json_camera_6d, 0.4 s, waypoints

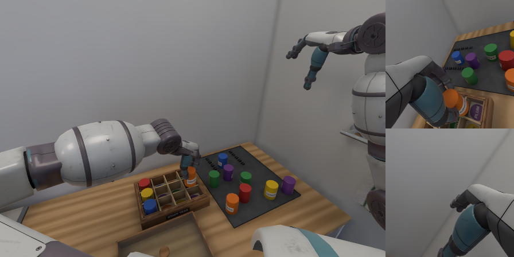R 374 -208 620, -5 45 89, -12 -89 44, 119, tips 21 -14 152, 30 130 154, 6 130 155. L -12 169 720, 3 87 48, -42 45 -79, 42, tips 21 -27 153, 33 -88 154, 9 -89 154. Base. Camera 663, -3 -88 -48
{"right": {"position": [0.374, -0.208, 0.620], "rotation": [-0.991, 0.090, -0.096, -0.124, -0.887, 0.444], "gripper": 0.119, "thumb": [0.021, -0.014, 0.152], "index": [0.030, 0.130, 0.154], "middle": [0.006, 0.130, 0.155]}, "left": {"position": [-0.012, 0.169, 0.720], "rotation": [0.908, 0.179, -0.378, -0.418, 0.451, -0.788], "gripper": 0.042, "thumb": [0.021, -0.027, 0.153], "index": [0.033, -0.088, 0.154], "middle": [0.009, -0.089, 0.154]}, "base": [0.000, 0.000, 0.000]}

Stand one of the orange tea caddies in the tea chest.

{"right": {"position": [0.374, -0.208, 0.620], "rotation": [-0.991, 0.091, -0.095, -0.124, -0.887, 0.444], "gripper": 0.119, "thumb": [0.021, -0.014, 0.152], "index": [0.030, 0.130, 0.154], "middle": [0.006, 0.130, 0.155]}, "left": {"position": [-0.108, 0.203, 0.668], "rotation": [0.928, 0.156, -0.338, -0.372, 0.456, -0.809], "gripper": 0.027, "thumb": [0.022, -0.042, 0.150], "index": [0.032, -0.080, 0.152], "middle": [0.009, -0.083, 0.152]}, "base": [0.000, 0.000, 0.000]}
